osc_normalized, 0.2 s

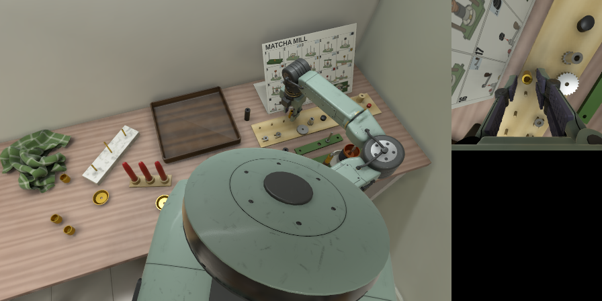R 739 -95 45, 14 -11 -99, -62 -78 0, 33. Base. Camera 10 53 941, 50 8 -86, 14 -99 -1

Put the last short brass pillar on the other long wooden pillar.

[0.000, 0.000, 0.000, 0.000, 0.000, 0.000, 0.82, 0.000, 0.000, 0.000]
